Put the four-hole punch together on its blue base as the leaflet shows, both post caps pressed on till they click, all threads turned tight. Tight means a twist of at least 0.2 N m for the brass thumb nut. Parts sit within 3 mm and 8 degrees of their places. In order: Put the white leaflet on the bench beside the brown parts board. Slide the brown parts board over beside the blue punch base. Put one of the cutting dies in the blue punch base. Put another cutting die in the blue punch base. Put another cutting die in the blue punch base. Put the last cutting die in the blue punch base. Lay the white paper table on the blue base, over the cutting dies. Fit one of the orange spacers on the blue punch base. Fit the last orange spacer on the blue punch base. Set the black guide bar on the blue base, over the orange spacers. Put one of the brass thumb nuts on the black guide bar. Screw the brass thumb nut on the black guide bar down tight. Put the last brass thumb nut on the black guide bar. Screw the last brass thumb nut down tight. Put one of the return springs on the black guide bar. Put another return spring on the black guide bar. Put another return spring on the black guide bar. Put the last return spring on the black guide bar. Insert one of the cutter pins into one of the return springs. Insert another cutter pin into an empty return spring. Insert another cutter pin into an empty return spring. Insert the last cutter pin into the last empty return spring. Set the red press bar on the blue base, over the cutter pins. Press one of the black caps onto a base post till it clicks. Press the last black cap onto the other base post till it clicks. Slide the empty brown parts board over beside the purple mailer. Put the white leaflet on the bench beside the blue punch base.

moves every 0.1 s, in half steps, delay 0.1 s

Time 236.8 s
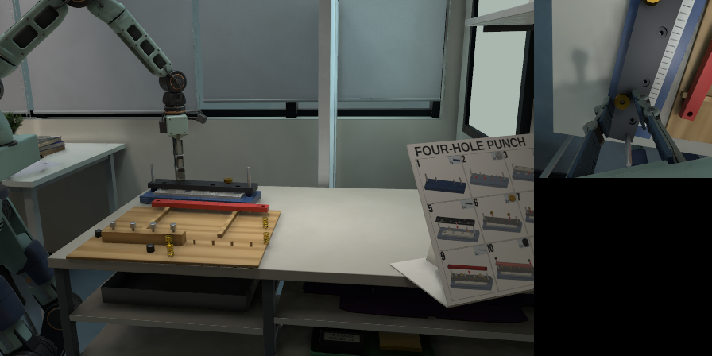C515 R431589626501600502527502404036e379458590

R497502499500390500500
R500502500498392501500
R500500500500390500500
R500500500500392500500
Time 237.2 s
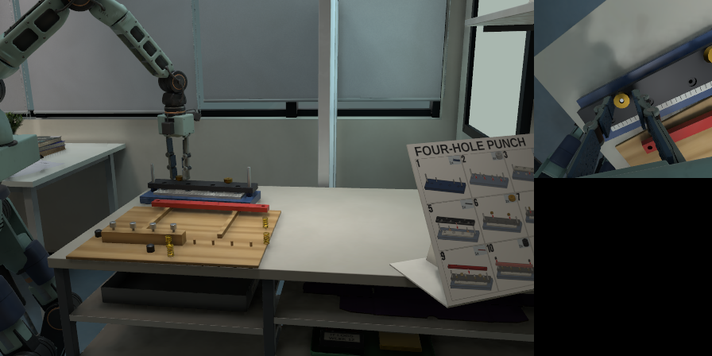C515 R432589626501600502593500464036e382460583

R499500498499392498500
R500500500499392498500
R498500501500390500500e519522460
R500500500500390500500
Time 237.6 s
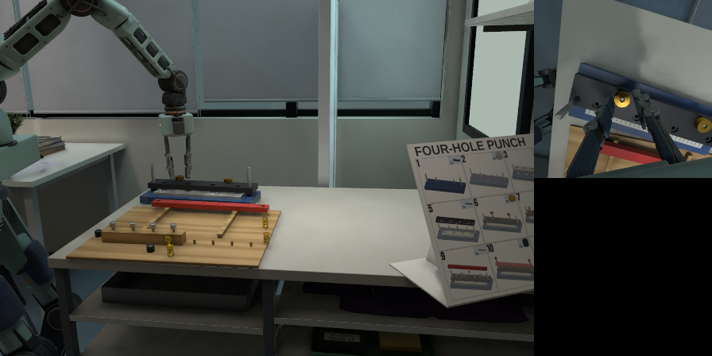C515 R431589626501600501590499544036e386463575

R502502499500392500500
R500502500499390498500
R500500500499392498500
R498500501500410500500
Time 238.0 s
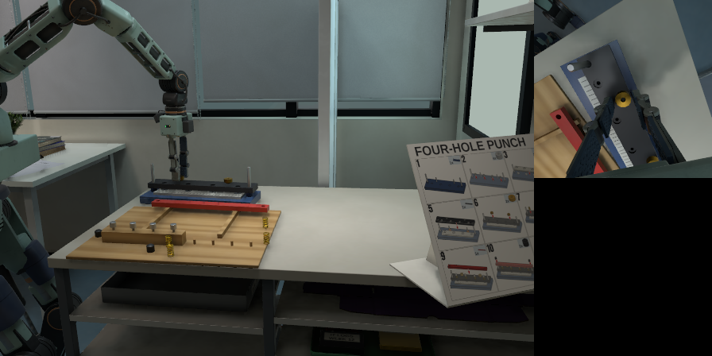C515 R432589626501600501528499596036e389468568

R500500500500432500500
R500502500500462500500
R500500500500486500465
hold
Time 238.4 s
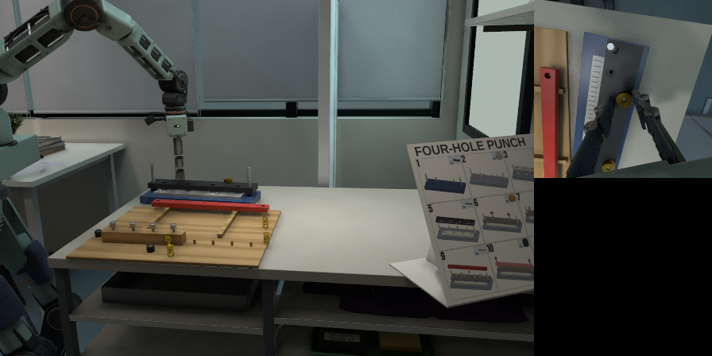C515 R432589626501600501477499597036e391471564

hold
hold
hold
hold
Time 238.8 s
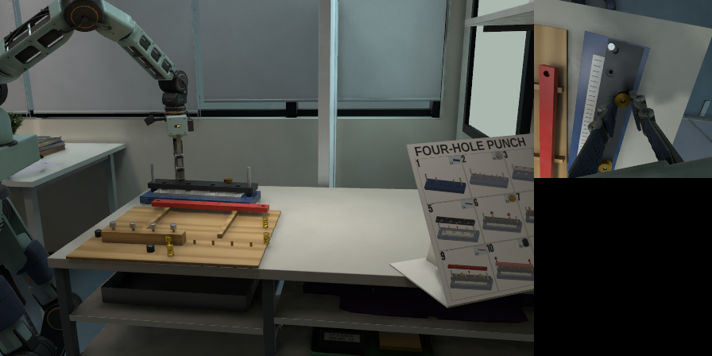C515 R432589626501600501475499597025e391471564

R501500497500528500500
R501500497500556500500
R501500497498580501500e492486518
R501500497498598501500
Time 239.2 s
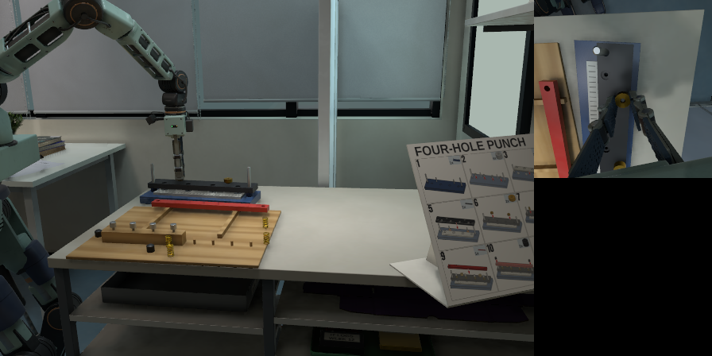C515 R432589626501600501502499600025e390470565

R501500497500604500500
R501500497500604500500
R501500497500604500500
R502500499500606500500
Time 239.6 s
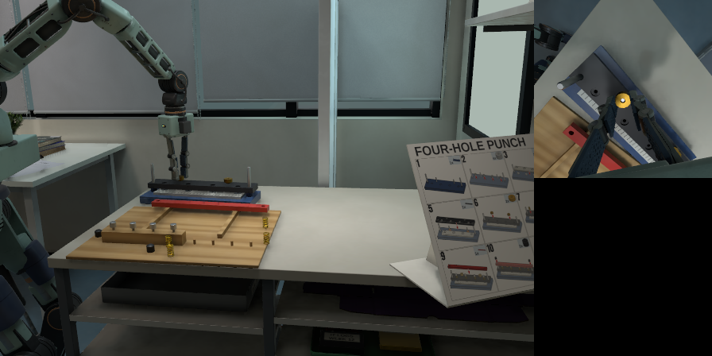C515 R431589626500600501564499577025e388466571

R502500499500604500500
R502500499501606502500
R502500499501604502500
R502500499500604500500
